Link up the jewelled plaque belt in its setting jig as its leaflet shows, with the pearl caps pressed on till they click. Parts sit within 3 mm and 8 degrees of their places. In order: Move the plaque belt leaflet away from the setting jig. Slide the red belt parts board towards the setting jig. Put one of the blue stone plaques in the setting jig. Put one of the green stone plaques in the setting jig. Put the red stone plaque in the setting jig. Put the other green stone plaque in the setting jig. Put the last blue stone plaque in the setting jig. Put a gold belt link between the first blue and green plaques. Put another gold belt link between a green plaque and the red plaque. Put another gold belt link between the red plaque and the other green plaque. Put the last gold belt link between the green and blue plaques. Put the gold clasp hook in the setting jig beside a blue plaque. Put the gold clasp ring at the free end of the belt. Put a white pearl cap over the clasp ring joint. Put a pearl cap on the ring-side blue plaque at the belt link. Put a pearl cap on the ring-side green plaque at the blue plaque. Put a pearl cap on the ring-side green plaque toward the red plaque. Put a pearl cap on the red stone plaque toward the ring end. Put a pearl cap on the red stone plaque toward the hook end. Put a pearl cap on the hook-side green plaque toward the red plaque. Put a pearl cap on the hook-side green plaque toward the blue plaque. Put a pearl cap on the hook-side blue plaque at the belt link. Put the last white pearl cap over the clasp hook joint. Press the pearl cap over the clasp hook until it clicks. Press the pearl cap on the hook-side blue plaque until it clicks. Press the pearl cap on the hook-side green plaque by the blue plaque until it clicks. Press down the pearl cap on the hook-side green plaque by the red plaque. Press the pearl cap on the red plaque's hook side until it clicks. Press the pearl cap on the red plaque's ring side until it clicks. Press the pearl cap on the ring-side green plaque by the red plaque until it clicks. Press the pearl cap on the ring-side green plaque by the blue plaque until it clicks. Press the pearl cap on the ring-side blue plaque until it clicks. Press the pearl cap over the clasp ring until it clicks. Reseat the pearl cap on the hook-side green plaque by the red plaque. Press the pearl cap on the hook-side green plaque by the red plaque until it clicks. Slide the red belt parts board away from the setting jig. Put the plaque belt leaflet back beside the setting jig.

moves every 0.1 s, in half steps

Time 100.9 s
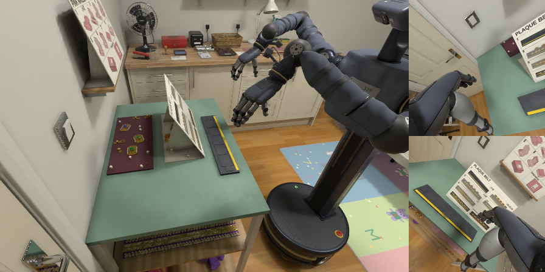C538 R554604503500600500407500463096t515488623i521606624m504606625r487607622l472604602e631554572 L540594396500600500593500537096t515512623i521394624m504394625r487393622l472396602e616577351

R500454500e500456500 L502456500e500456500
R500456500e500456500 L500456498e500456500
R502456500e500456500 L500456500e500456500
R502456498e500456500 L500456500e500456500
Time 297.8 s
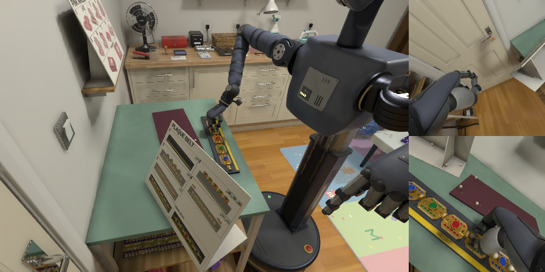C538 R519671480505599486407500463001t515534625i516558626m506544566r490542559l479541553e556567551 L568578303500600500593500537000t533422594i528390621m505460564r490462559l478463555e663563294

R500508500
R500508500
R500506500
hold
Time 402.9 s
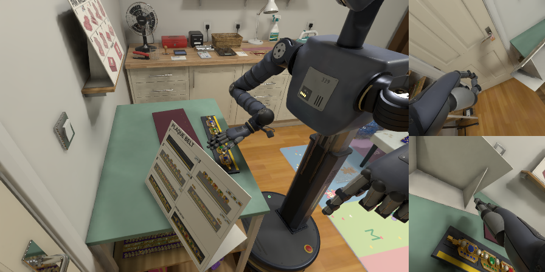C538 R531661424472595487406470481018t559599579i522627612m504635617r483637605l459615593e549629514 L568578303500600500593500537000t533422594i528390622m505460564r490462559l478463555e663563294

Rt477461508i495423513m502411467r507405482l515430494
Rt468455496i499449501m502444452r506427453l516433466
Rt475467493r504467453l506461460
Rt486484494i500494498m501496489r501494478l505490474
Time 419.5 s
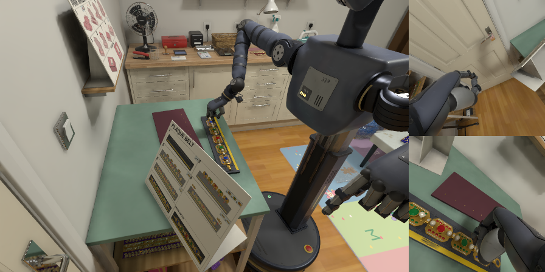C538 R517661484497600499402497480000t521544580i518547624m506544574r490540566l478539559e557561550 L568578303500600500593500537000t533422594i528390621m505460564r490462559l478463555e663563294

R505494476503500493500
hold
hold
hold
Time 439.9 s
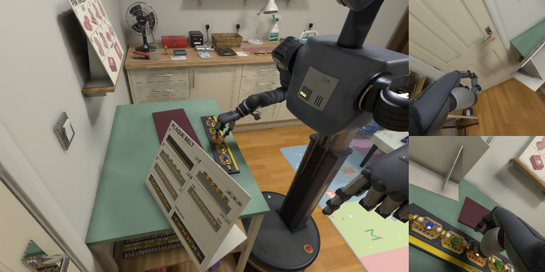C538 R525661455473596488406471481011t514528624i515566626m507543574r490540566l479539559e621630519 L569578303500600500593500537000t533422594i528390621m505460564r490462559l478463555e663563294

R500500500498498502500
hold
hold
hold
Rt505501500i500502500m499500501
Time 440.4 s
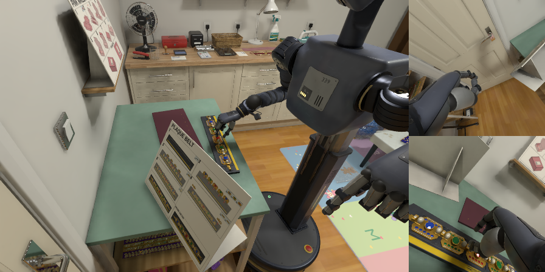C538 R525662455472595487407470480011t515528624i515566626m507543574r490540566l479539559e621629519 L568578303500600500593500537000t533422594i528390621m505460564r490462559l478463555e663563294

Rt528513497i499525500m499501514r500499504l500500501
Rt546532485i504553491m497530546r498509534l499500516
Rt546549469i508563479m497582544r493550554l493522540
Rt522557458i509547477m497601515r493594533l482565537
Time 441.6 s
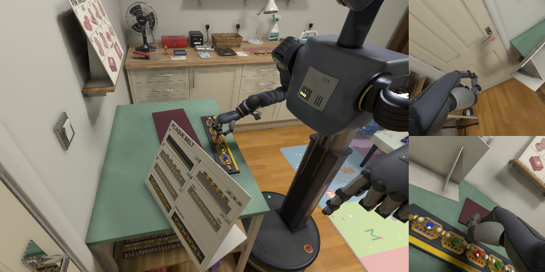C538 R525662455473595487407470480000t538563587i516557627m506546588r489546592l471546588e621629519 L568578303500600500593500537000t533422594i528390621m505460564r490462559l478463555e663563294

Rt480476494l509479465
Rt489487497i500495499m500499492l504498486
Rt496498497i500498500m500500497r500500494l501500494
R500508500t499499498i500498499r500501495
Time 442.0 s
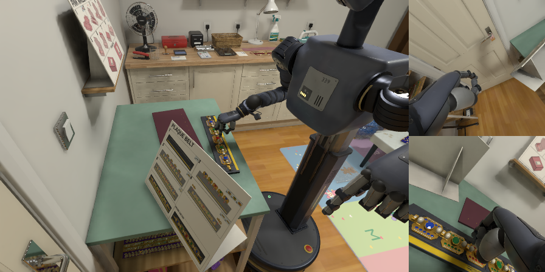C538 R525662455472595487407470480000t522545583i517549625m506544575r490540568l478538562e621629519 L568578303500600500593500537000t533422594i528390621m505460564r490462559l478463555e663563294

R498522500t499499498
R500532500
R500532500t499499499i500498500
R500528500
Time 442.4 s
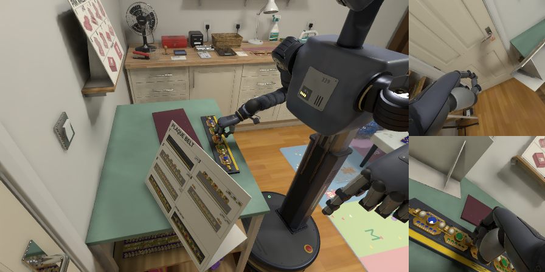C538 R525668455473595487407470480000t521544581i517547624m506544575r490541566l478538560e623630518 L568578303500600500593500537000t533422594i528390622m505460564r490462559l478463555e663563294

R500520500
R500518500i500501500
R500520500
R500518500
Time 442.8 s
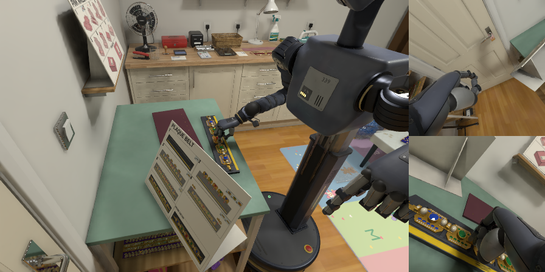C538 R524671455472595487407469480000t521544581i517548624m506544575r490541566l478538560e624630516 L569578303500600500593500537000t533422594i528390621m505460564r490462559l478463555e663563294

R502516502i499503501
Ri499504502
hold
Ri500501500
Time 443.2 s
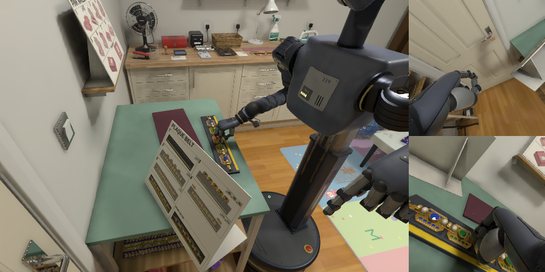C538 R525671455472595487407469480000t521544581i517548625m506544575r490541566l478538560e624630516 L569578303500600500593500537000t533422594i528390622m505460564r490462559l478463555e663563294

Ri500499499
hold
hold
R500490502i500501500e490498510
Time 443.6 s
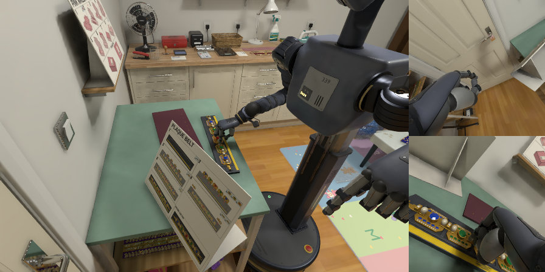C538 R525671455472595487407470480000t521544580i518546624m506544575r490541566l478538560e624630516 L569578303500600500593500537000t533422594i528390622m505460564r490462559l478463555e663563294

R495468507i500501500
R476464528503500495500
R456476553505502493500i500501500
R440490573504502491500
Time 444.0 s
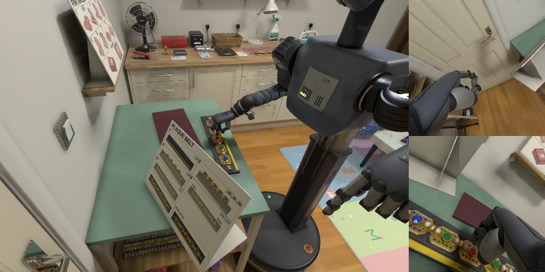C538 R520666460475596489406473480000t521543580i518545623m506544575r490541566l478538560e616628524 L569578302500600500593500537000t533422594i528390622m505460564r490462559l478463555e663563294

R432498583506500490500i499503501
R431500585506500490500
R431500585506502490500i500502501e426446564
R431502585506502490500
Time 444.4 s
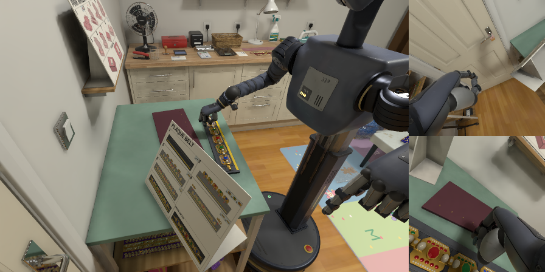C538 R504665481483598493404482480000t521544580i518546624m506544575r490541566l478538560e600619538 L568578303500600500593500537000t533422594i528390621m505460564r490462559l478463555e663563294

R432504583508500490500i500502501
R440512573507500492500
R453524558505502495500
R474540532
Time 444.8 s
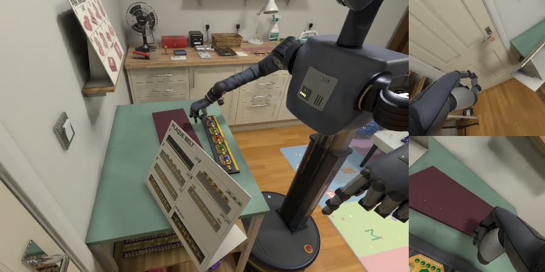C538 R493669495488599497403488480000t521544580i518547624m506544575r490541566l478538560e588610546 L568578303500600500593500537000t533422594i528390621m505460564r490462559l478463555e663563294

R492550510
R500546500
R500534500
R500518500
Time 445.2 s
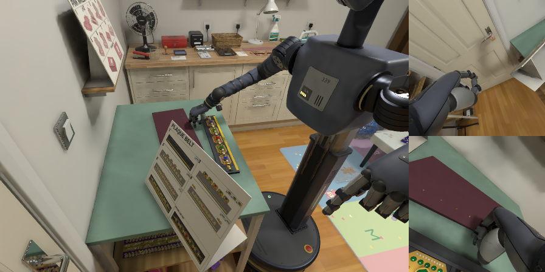C538 R492678495488599497403488480000t521544580i518547624m506544575r490541566l478538560e588614543 L568578303500600500593500537000t533422594i528390622m505460564r490462559l478463555e663563294

hold
hold
hold
R493500497
R487500495
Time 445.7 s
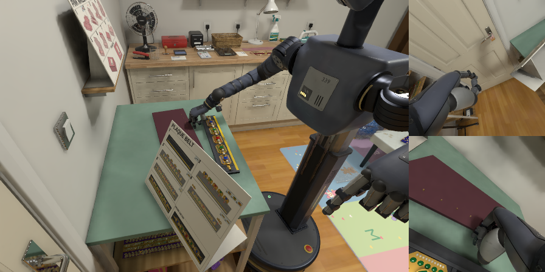C538 R491678495488599498403488480000t521544580i518547624m506544575r490541566l478538560e588615543 L569578303500600500593500537000t533422594i528390621m505460564r490462559l478463555e663563294

R480500492
R475500491
R464500485i499503501
R452498478500500500500i499503501
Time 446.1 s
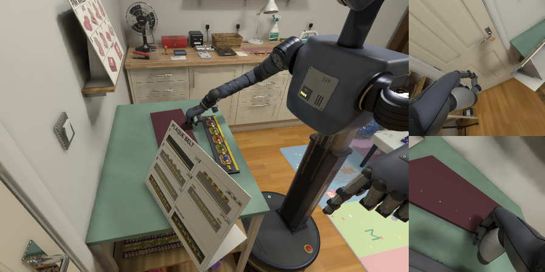C538 R486678493488599498403488480000t521544580i518544623m506544575r490541566l478538560e582616541 L569578303500600500593500537000t533422594i528390622m505460564r490462559l478463555e663563294

R445500475i499504501
R445500475
R445500475499500506500
R445500475498500511500
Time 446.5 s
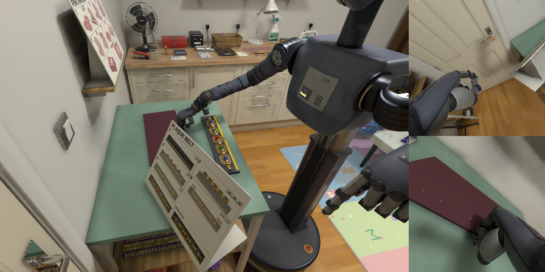C538 R474679487486599497403486480000t521543580i518544623m506544575r490541566l478538560e573621536 L568578303500600500593500537000t533422594i528390621m505460564r490462559l478463555e663563294

R447500475497500513500i499505502
R447500475495500515500
R445500473496500517500i499506502
R445500473498500517500i499507502
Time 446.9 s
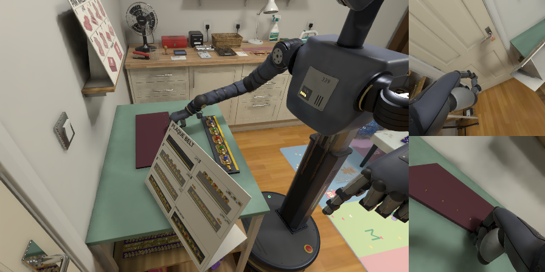C538 R462679482475597495405475480000t521544580i518546624m506544575r490541566l478538560e567627529 L569578303500600500593500537000t533422594i528390621m505460564r490462559l478463555e663563294

R445500475498500517500i498508502
R445500475497500515500
R445500475497500515500i498508502
R447500475496500517500
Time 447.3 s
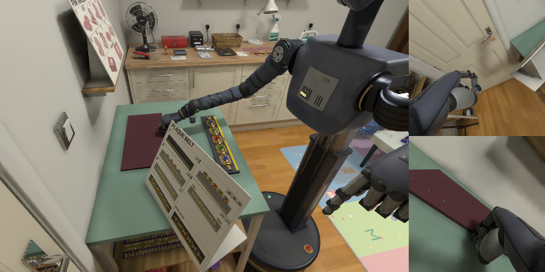C538 R450679476465593493409464481000t521544580i517547624m506544575r490541566l478538560e562632520 L569578303500600500593500537000t533422594i528390621m505460564r490462559l478463555e663563294

R447502475496500517500i498508502
R447500475497500515500i498508502
R454498479497500513500
R468494485498502511500
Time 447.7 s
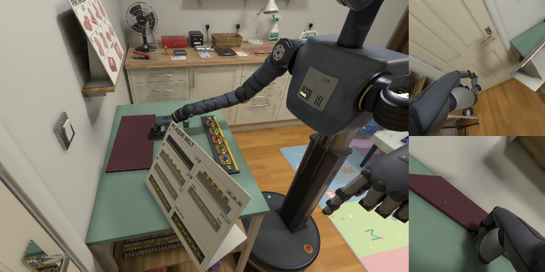C538 R440678472456589490413455482000t521544580i517549625m506544575r490541566l478538560e556635511 L568578303500600500593500537000t533422594i528390622m505460564r490462559l478463555e663563294

R492482492499504506500
R511464495500508500500
R518446490500516490500i499505501e508510490
R514432480500524484500i500498499e494510473
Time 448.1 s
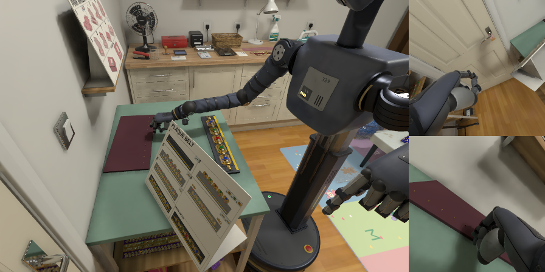C538 R441670470458590494410457490000t521544580i517551626m506544575r490541566l478538560e557637508 L569578303500600500593500537000t533422594i528390621m505460564r490462559l478463555e663563294

R511424475502528481500i501497499
R511424475502530479500i500498499
R510438481502524483500i500502501
R508454488501518487500i500502501
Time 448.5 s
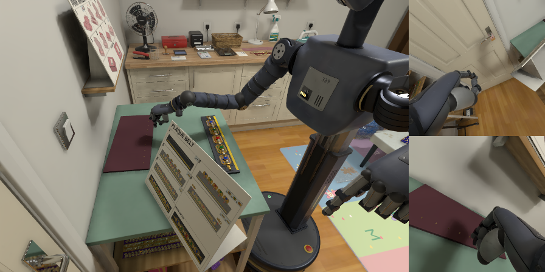C538 R444656465469595502405469506000t521544580i518547624m506544575r490541566l478538560e552638499 L568578302500600500593500537000t533422594i528390621m505460564r490462559l478463555e663563294

R505476493i500502501
hold
hold
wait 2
Rt499501508i499509503m500500504
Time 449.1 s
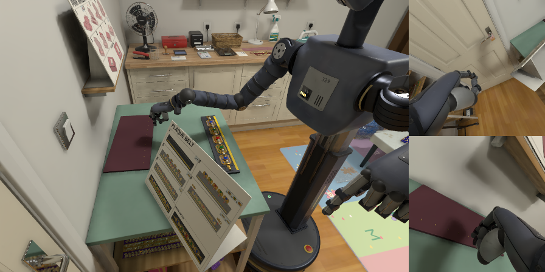C538 R444654465470596503405470509000t521544581i518548625m506544575r490541566l478538560e551638497 L568578303500600500593500537000t533422594i528390621m505460564r490462559l478463555e663563294

Rt498492529i500522504m499505522
Rt495468542i502542503m499528543
Rt495449534i503546499m500551544l501501500
Rt496454515i505534497m501552527
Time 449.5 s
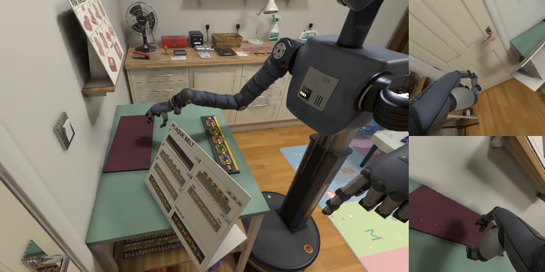C538 R444654465470596503405470509063t516507626i519590628m505579623r490541566l478539560e550638497 L568578303500600500593500537000t533422594i528390622m505460564r490462559l478463555e663563294

Rt498471500i505522495m502537508
Rm501518500
hold
Ri501507498
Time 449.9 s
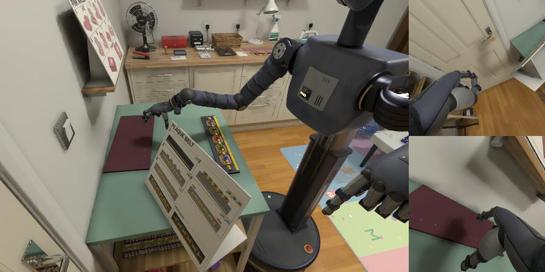C538 R444654465470596503405470509096t515489623i523601626m506606625r490541566l479539560e550638497 L568578303500600500593500537000t533422594i528390621m505460564r490462559l478463555e663563294

Rt500504501i501502499m500498500
R505486493503492495500t500514501i500493500m500489500
R513468483507478492500t500515501i500488500m500487500
R518448471510464488500t500512500i500488500m500488500
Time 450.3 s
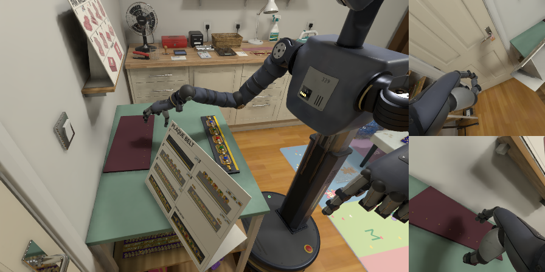C538 R446649462474596503403474498077t515502625i523593625m506595625r490541566l479539560e549637499 L568578303500600500593500537000t533422594i528390621m505460564r490462559l478463555e663563294

R525438464513456483500t500511500i500489500m500488500
R528428459515450482500t500513500i500488500m500488500
R529426457514448480500t500513500i500488500m500488500
R527426457512448481500t500504500i500490500m500489500
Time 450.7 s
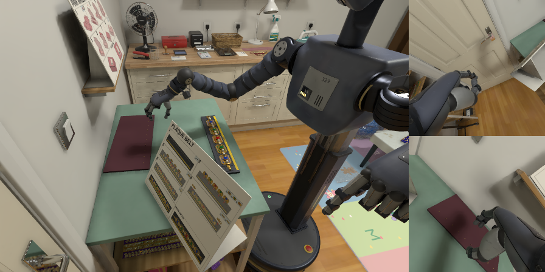C538 R452634454485599506408488462049t515516625i524579625m506581625r490541566l479539560e539628503 L568578303500600500593500537000t533422594i528390621m505460564r490462559l478463555e663563294

R527426457512448481500t500502500i500495500m500495500
R527426457514446480500t500502500i500497500m500496500
R527426457514446480500m500498500
R529428455514448480500t500501500i500498500
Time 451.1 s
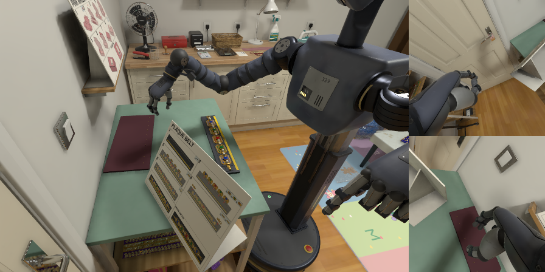C538 R458619445495599512430505429042t515518625i524575626m506575625r490541566l479539560e527616501 L568578303500600500593500537000t533422594i528390622m505460564r490462559l478463555e663563294

R529428455514448480500i500499500
R529430455512448481500t500501500e447432463
R529436455512448481500e451422472
R531446454515450482500e457420475
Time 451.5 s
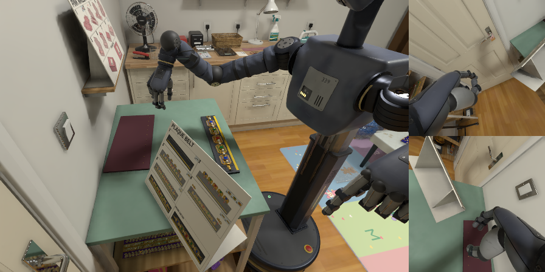C538 R465605435502597522463521410041t515518625i524574626m506575625r490541566l479539560e515602493 L568578303500600500593500537000t533422594i528390621m505460564r490462559l478463555e663563294

R531454454515450482500t500501500e465424471
R531464454511448487500e471432472
R531470456511446493500e478438476
R534478458510446500500e485448481
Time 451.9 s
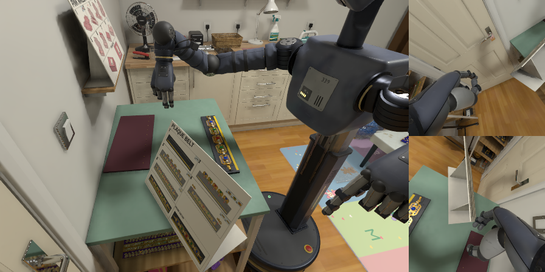C538 R472598426498595532502532405040t515519625i524574626m506575625r490541566l479539560e509587487 L568578303500600500593500537000t533422594i528390621m505460564r490462559l478463555e663563294

R536486457509446504500e488452482
R536494457509446504500e489456480
R536500457509446504500e491458477
R533504456509446504500e492458475
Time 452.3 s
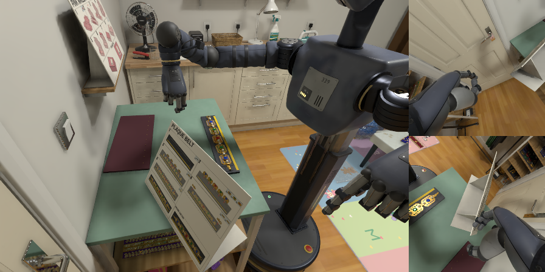C538 R478596418483592535533539414040t515519625i524574626m506575625r490541566l479539560e506577483 L568578303500600500593500537000t533422594i528390622m505460564r490462559l478463555e663563294

R536508457509446504500e494460473
R536510457509446504500e495460470
R536510457509444504500e497462470
R536510459507444505500e499464469
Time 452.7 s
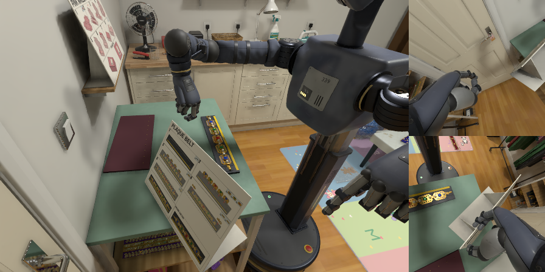C538 R485599408464588530566547441040t515519625i524574626m506575625r490541566l479539560e506569477 L568578303500600500593500537000t533422594i528390622m505460564r490462559l478463555e663563294

R536510459507446505500e501476467 Le498504498
R534510462506446507500
R534510462502446508500
R534508462498446511500
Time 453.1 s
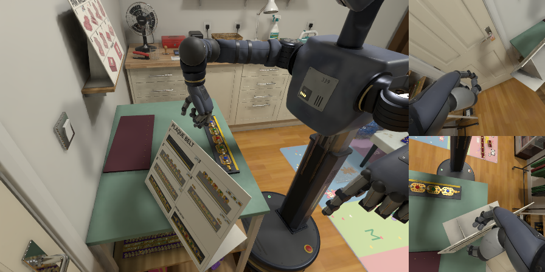C538 R491600400451585518579552469040t515519625i524574626m506575625r490541566l479539560e506566470 L568578302500600500593500537000t533422594i528390621m505460564r490462559l478463555e663563294

R533510464498446511500
R533510464498444511500
R533512462500444510500
R533512462500444510500
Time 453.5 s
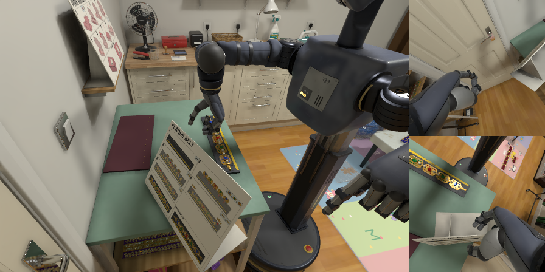C538 R499603390441580492580559506040t515519625i524574626m506575625r490541566l479539560e506567464 L568578303500600500593500537000t533422594i528390622m505460564r490462559l478463555e663563294

R531510462498446511500e503498477
R531510464498446511500e502496483
R529510465500446510500
R526508470500454508500
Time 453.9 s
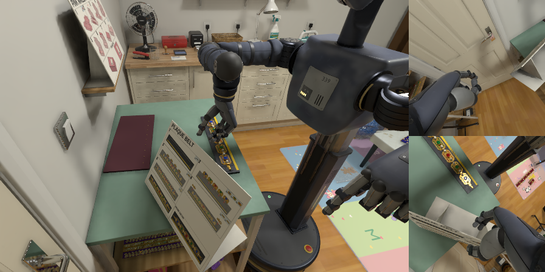C538 R505605381443576468567565536040t515519625i524574626m506575625r490541566l479539560e507567460 L569578303500600500593500537000t533422594i528390621m505460564r490462559l478463555e663562294

R520506477499466506500
R509504486499480504500
R503502495
hold
